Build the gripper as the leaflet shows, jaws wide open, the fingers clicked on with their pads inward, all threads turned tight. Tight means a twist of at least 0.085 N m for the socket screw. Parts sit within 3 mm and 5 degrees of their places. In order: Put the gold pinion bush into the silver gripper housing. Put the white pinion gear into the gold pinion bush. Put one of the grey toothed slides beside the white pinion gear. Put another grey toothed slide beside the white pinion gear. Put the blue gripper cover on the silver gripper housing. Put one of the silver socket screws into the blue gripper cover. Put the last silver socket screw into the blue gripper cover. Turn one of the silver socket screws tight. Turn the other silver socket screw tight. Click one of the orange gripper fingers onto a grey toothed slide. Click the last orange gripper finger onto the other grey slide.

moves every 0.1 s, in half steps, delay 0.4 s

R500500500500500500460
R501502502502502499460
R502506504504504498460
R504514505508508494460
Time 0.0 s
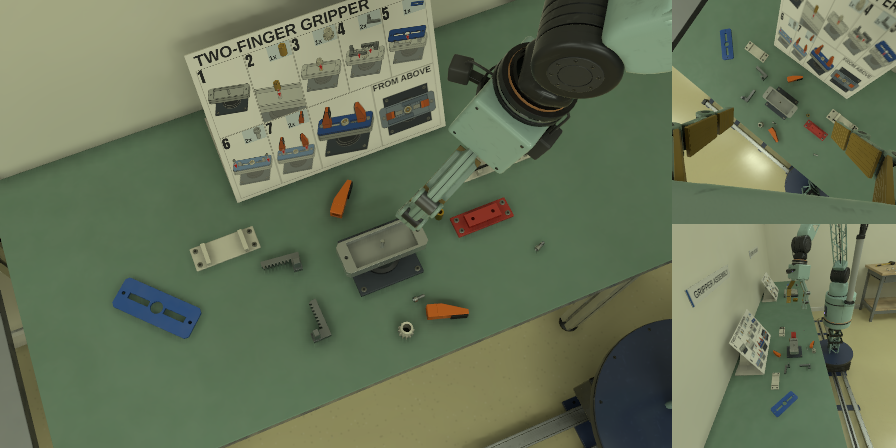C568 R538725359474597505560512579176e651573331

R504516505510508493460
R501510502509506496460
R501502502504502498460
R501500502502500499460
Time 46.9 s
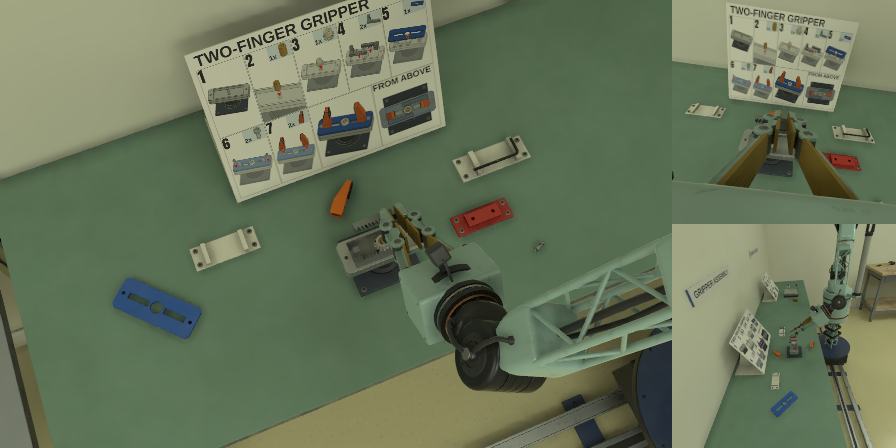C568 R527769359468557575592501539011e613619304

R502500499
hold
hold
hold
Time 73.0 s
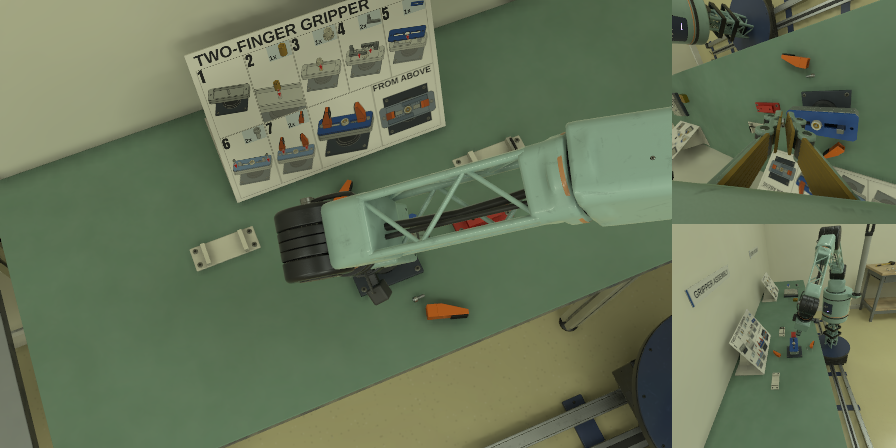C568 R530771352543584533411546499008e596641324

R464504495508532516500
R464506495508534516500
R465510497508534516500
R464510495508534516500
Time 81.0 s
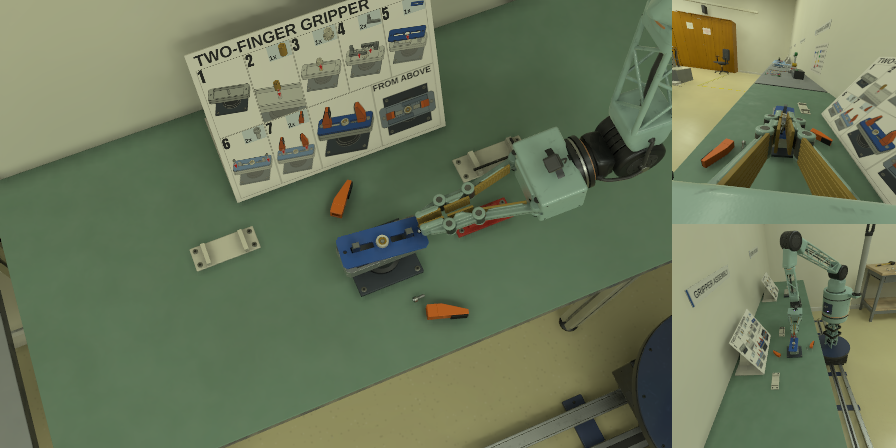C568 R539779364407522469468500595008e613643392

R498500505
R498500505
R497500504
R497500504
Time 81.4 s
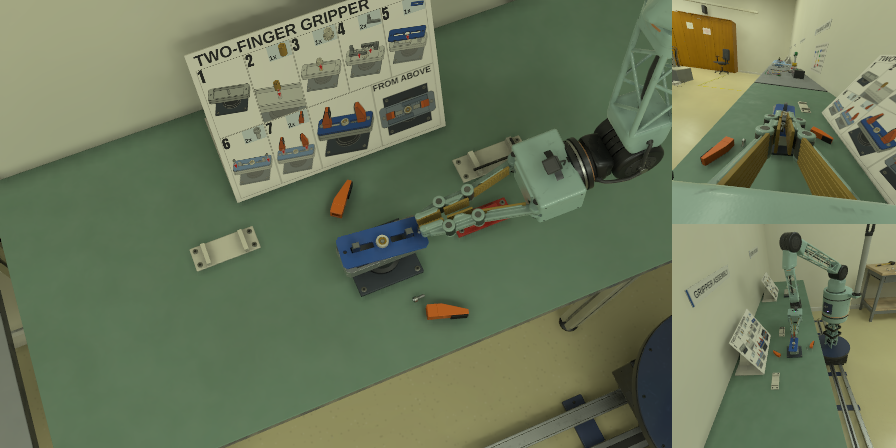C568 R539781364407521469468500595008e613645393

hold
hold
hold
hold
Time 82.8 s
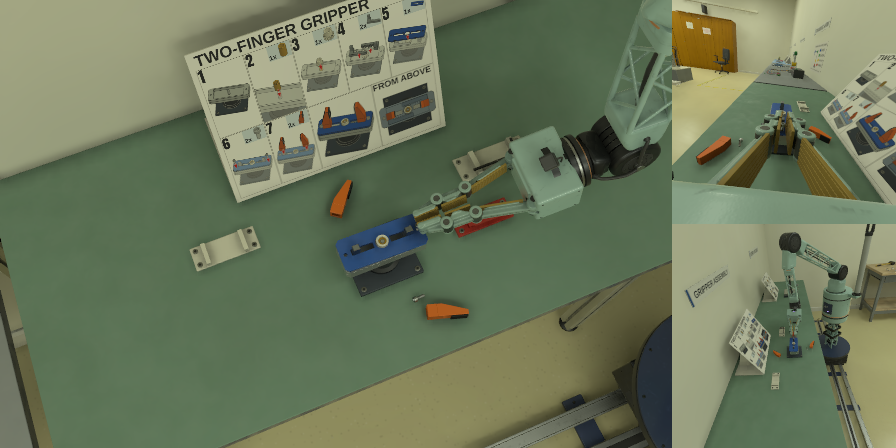C568 R538781365407522469468500595008e613645394

hold
hold
R498500501500500500511
hold
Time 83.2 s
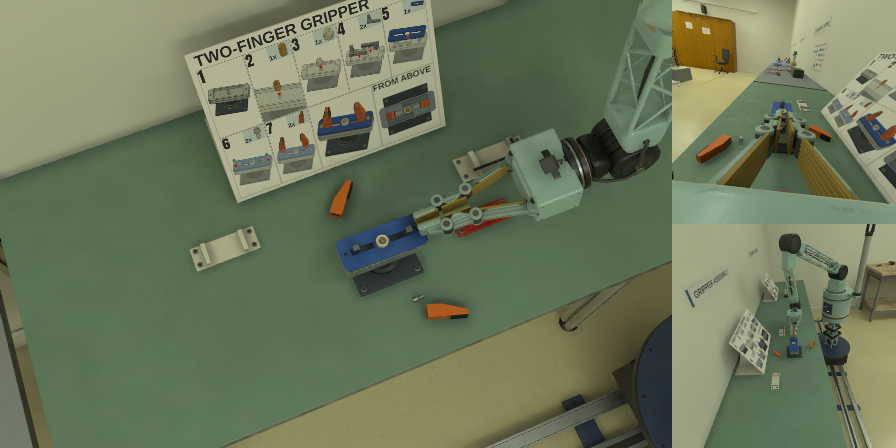C568 R539782365407521469469500595008e612646394

hold
R500500500
R501498502
R503494501
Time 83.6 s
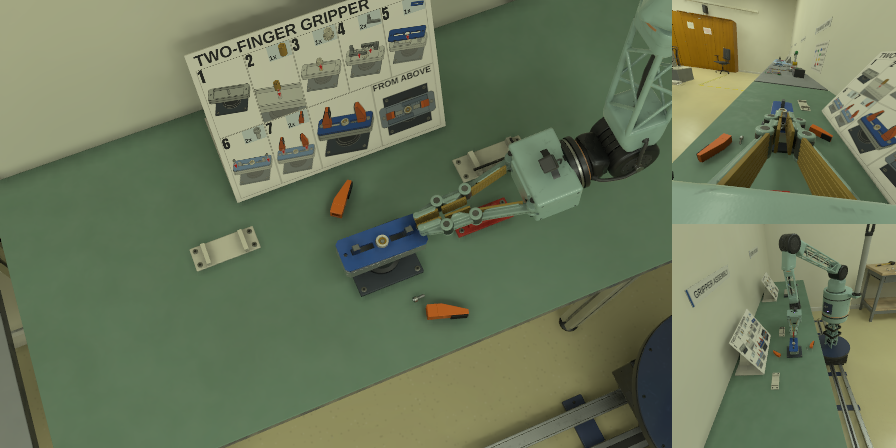C568 R539783365408522469468500595012e612646394

R507488501
R509480500501500497500
R510472497502500495500
R507460488505500488500
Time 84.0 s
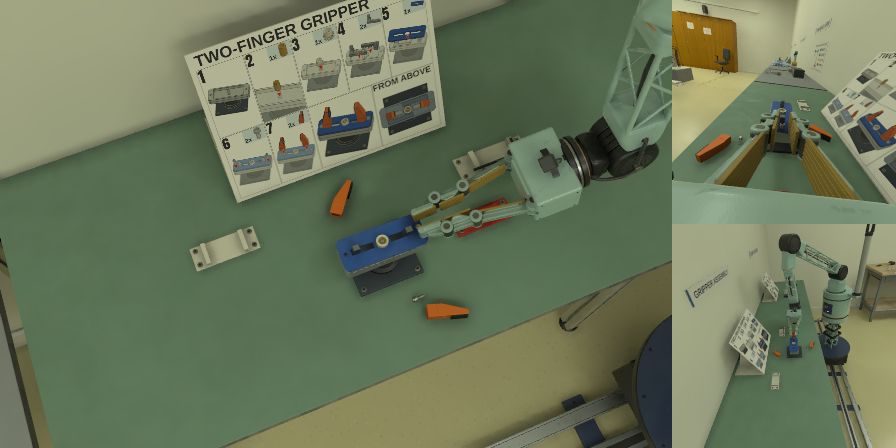C568 R538782366407521469468500595019e612646394

R503458479507502483514
R498460468510502475500
R493472463512504470500
R491484458512504465500
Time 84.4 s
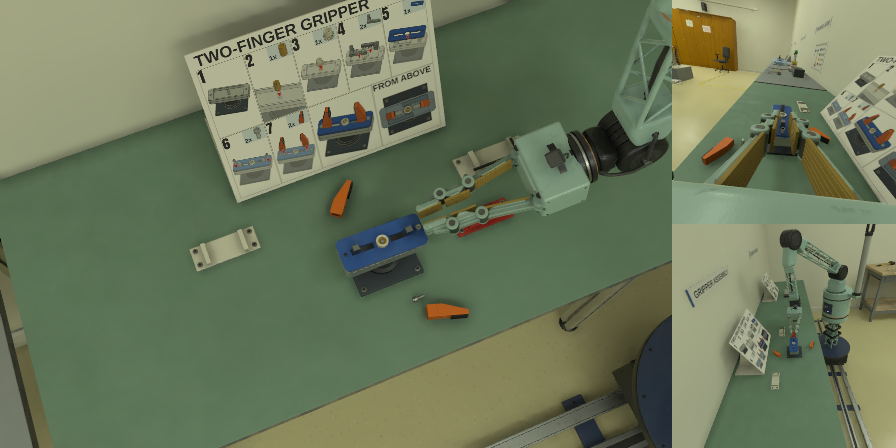C568 R540778365408524469468500595019e615641393

R492498457511506463500
R491510458511508463500
R491520458511510463500
R491532460511512463500
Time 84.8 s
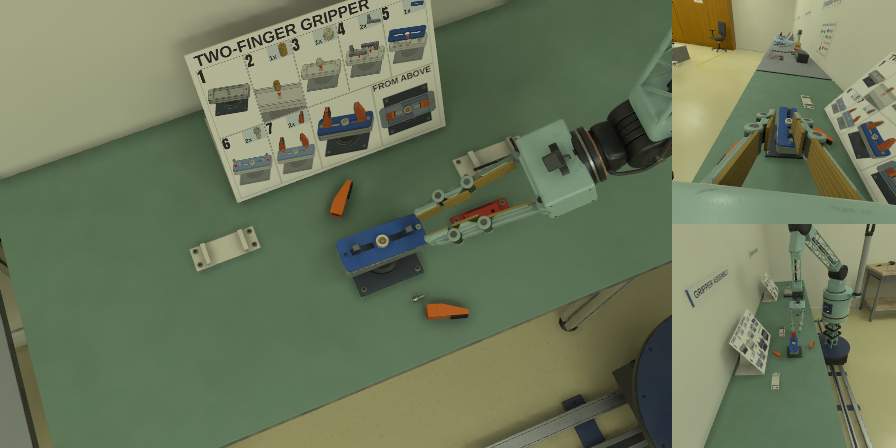C568 R540770358413541473469499595033e623620379

R494540461509512464500
R494552461509512464500
R491562462507512465500
R493564468507512468500
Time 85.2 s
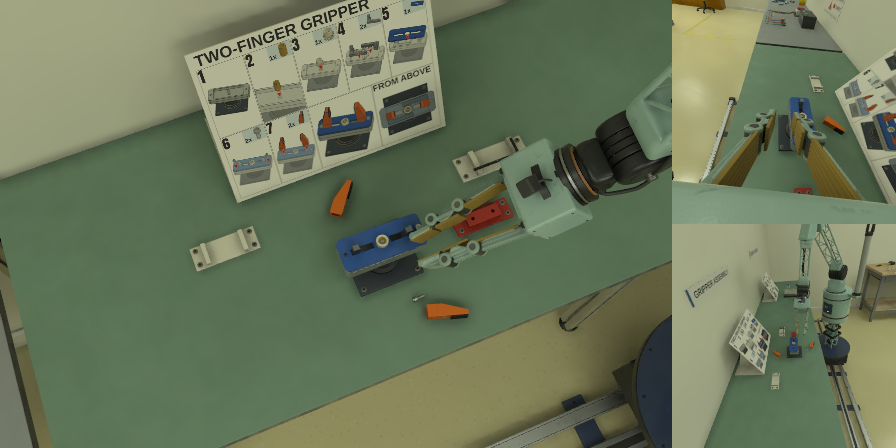C568 R537775348427565481475500597033e629605355

R495556476506510475500
R497540484506508484500
R497526490504504489500
R499514494502502495500
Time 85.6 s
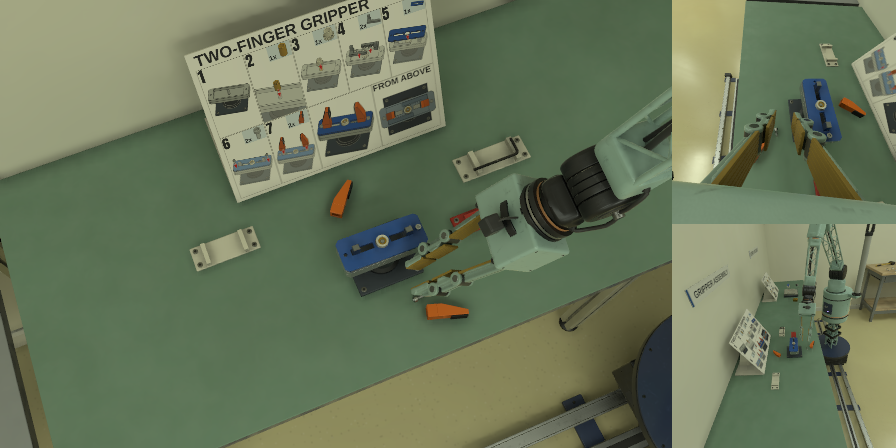C568 R536787340443582489483501599033e624607343

hold
hold
hold
hold
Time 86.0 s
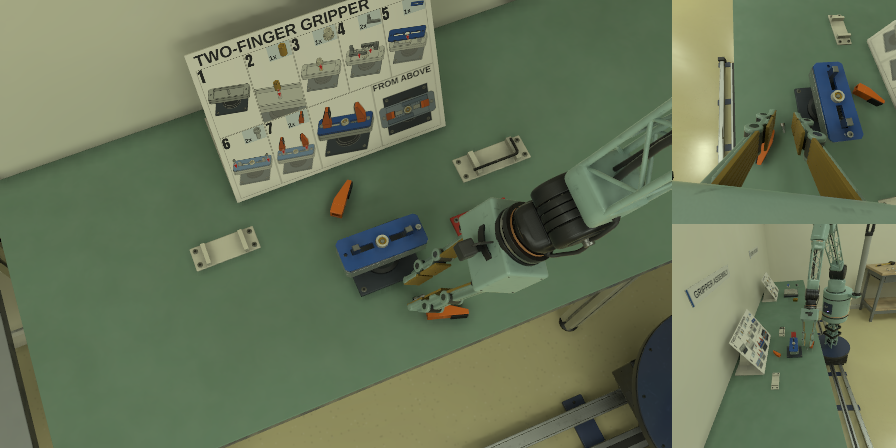C568 R535793338450586493487500599033e620610339

R498506501
R496514502
R495522503
R494524501
R496522500
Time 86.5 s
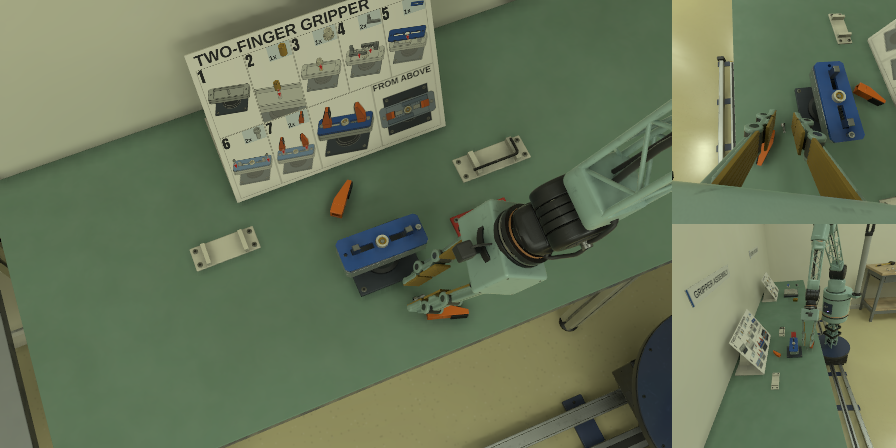C568 R535794338450586493487500599033e620611338

R497518499
R497512499
R497508499
hold
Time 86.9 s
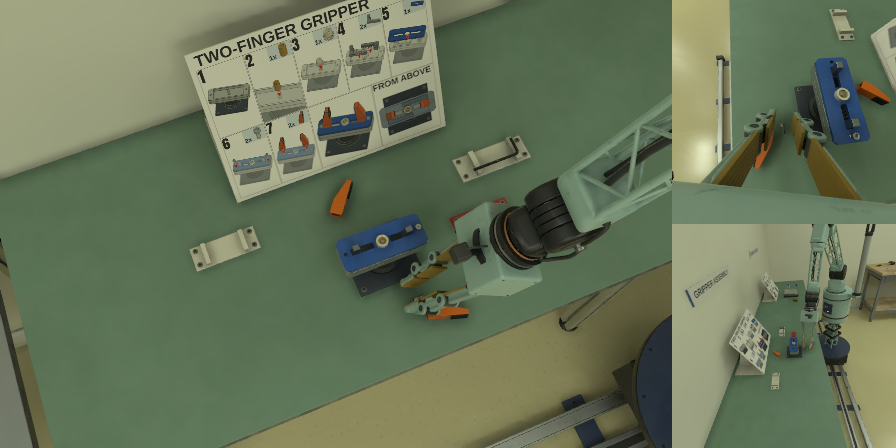C568 R534797338450587493487500599033e617614338

R498504501500500500467
hold
hold
hold
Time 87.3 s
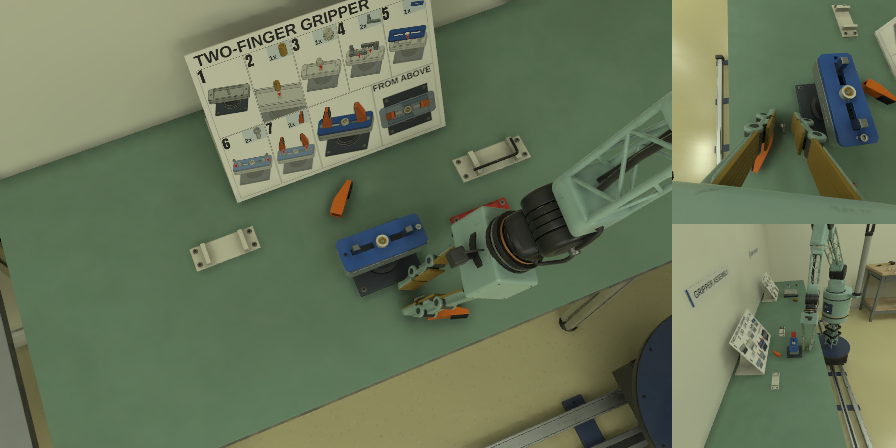C568 R534800338450586493487500599033e615616339

hold
hold
hold
R502496499
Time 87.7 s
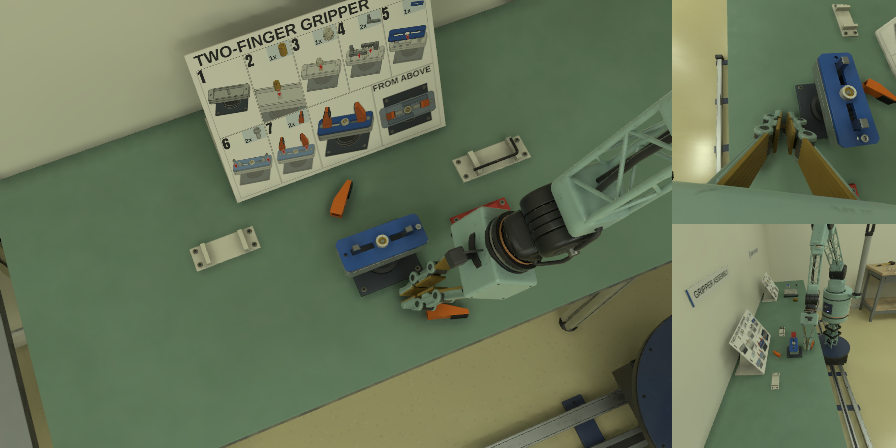C568 R533801338450586493487500599009e615616339

R503488501502498499500
R505474502502492499500
R511462504503486501500
R517454503504478500500
R521452503507470501500
R523458506506466499500
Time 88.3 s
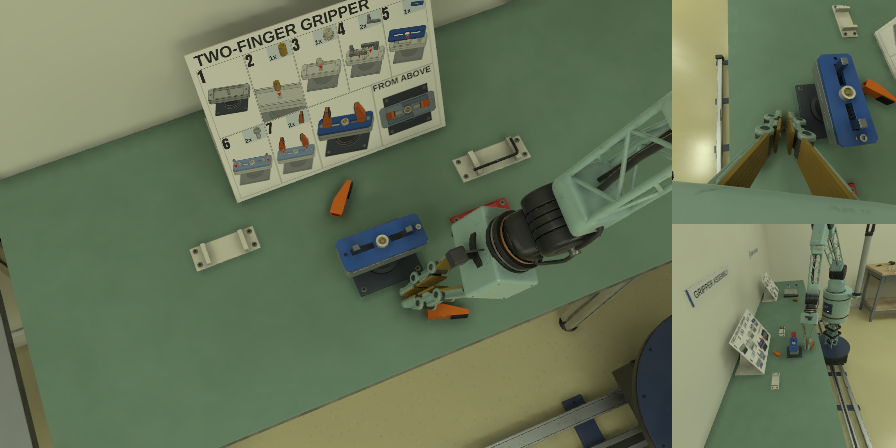C568 R534799338450586494486500599008e616615338

R526468507506464499500
R526480507504462498500
R527486505502462499500
R525492506499462498500
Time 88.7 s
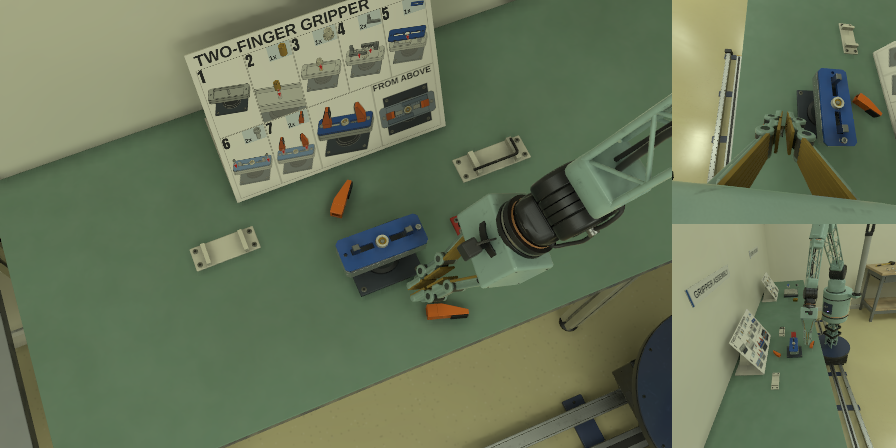C568 R537790339451586490471495596007e623608341

R525500506498462496500
R525510506496462495500
R525516506495462494500
R522524505494464492500
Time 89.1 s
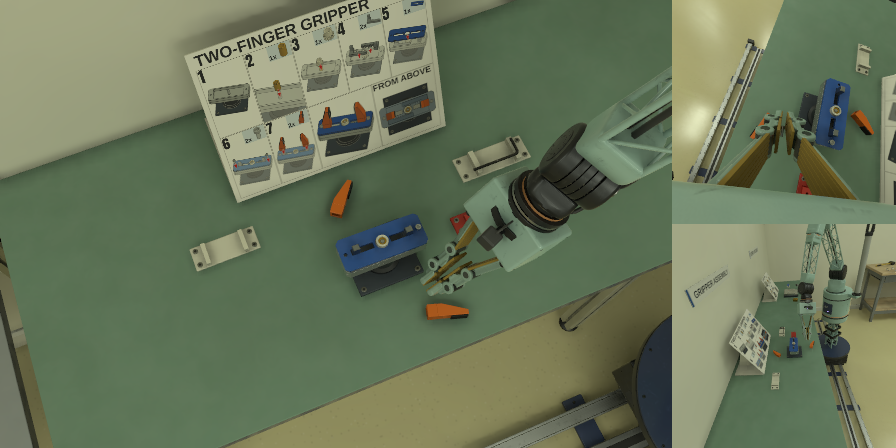C568 R543784340455587480444491582007e629603348

R521532506493468490500
R515538504496476491500
R512538503497482495500
R507534501499490498500
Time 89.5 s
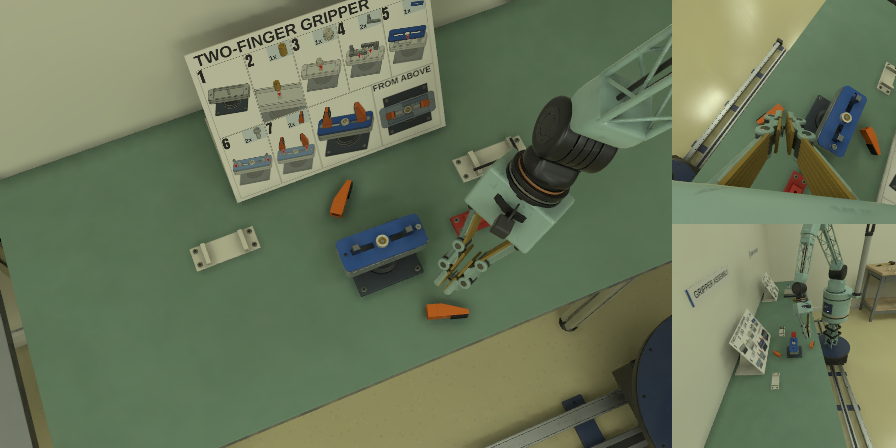C568 R548786342465588467423494564007e627607356

R501528502
R500518500
R500512500502500499500
R500506500
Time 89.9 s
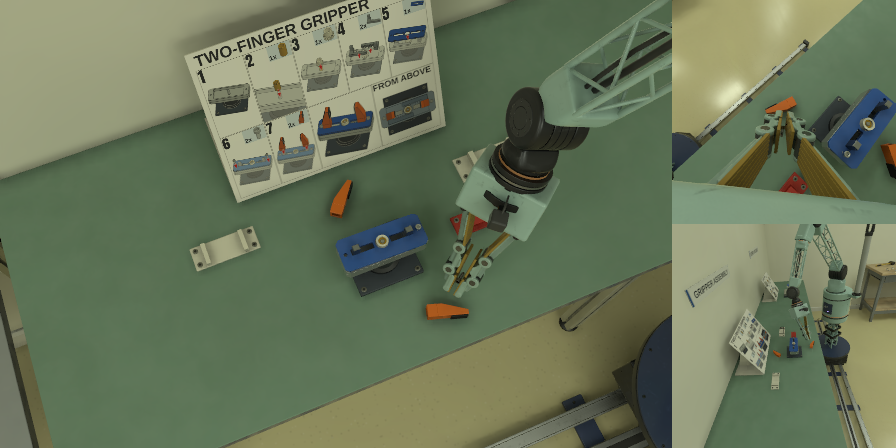C568 R551794342476588460413500550007e621614360

hold
hold
hold
R500502500
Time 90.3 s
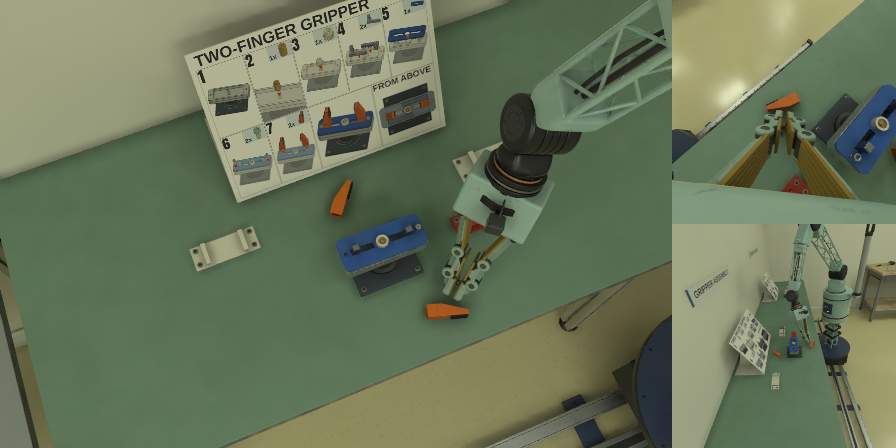C568 R552797342477588459413500550007e620616361

R500506500
R500510500
R500512500
R500510500
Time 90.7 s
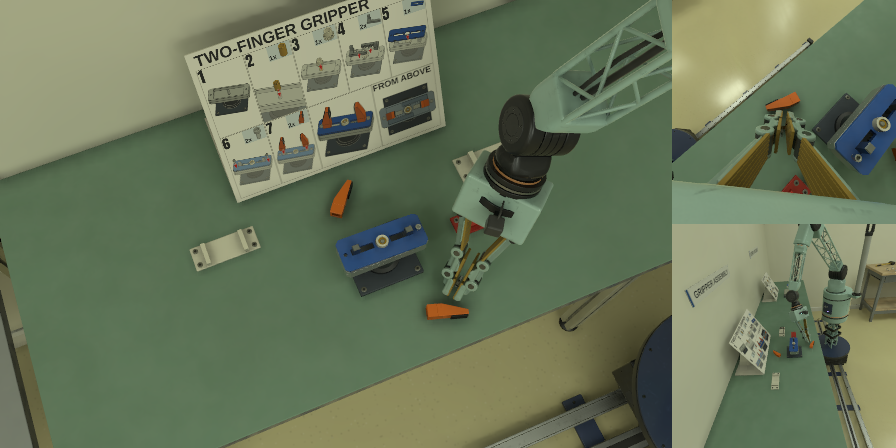C568 R551798342477589460413500549007e620616361

R500508500498500501517
hold
R500500500500500500500
hold
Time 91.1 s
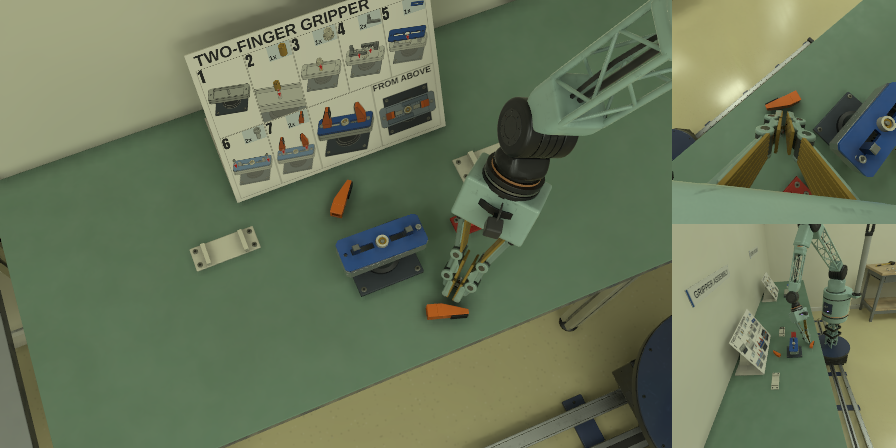C568 R551800342477589460413500549007e618618361

hold
hold
hold
R501494502
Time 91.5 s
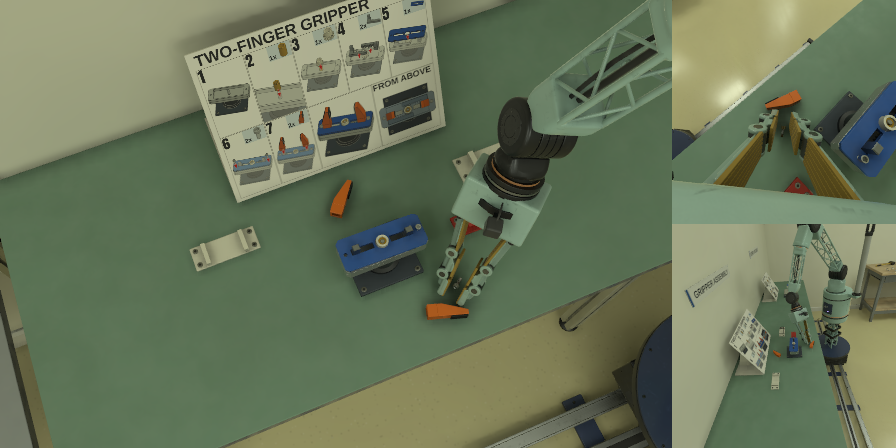C568 R551800342477588459413500549025e618619362

R502486504
R503476505
R503470505
R503474505
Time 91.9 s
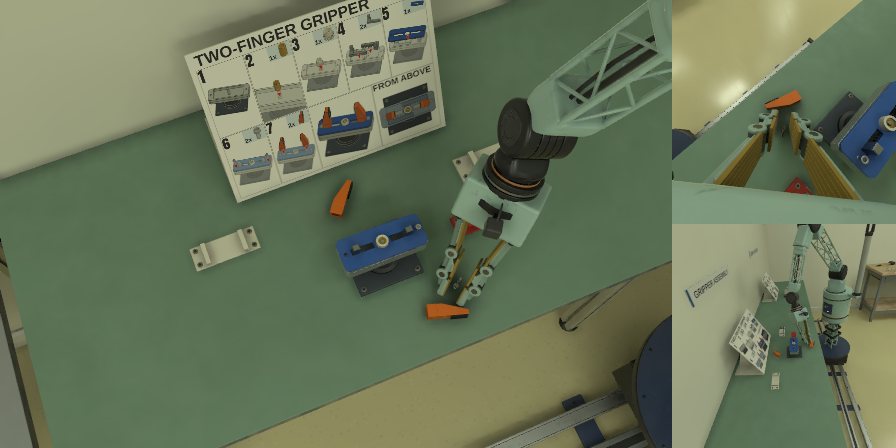C568 R551800342477588459413500549025e618618362

R502482504
R501492502
R500496500
hold
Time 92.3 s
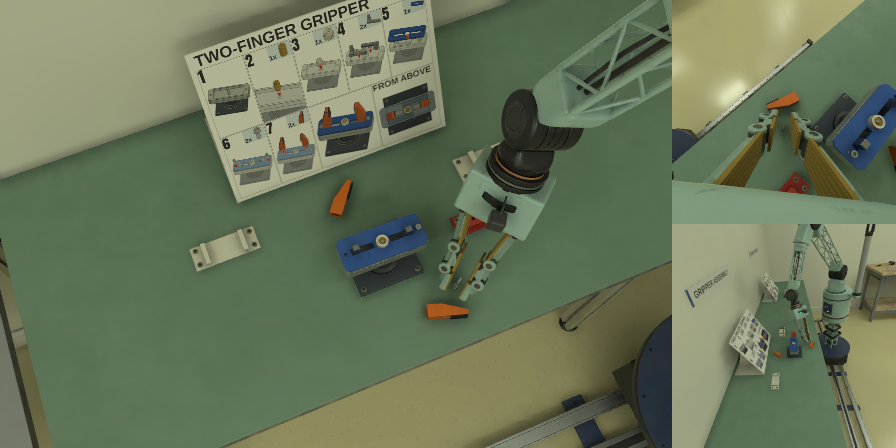C568 R552795343477588459413500550025e621615361

hold
hold
R500500500504500498507
R499498498509500496500
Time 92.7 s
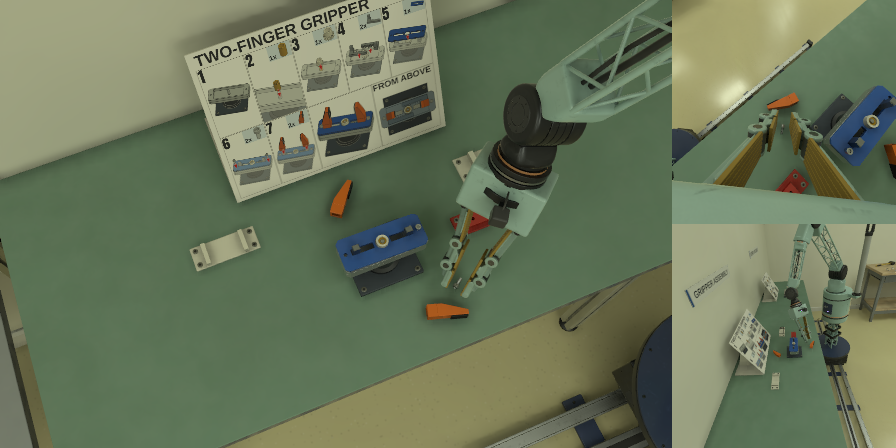C568 R552793344477588459413500549025e623613361

R498496496514500491500
R499496498519500489500
R499494498522500487500
R497492495526500485500
R496494495528500484500
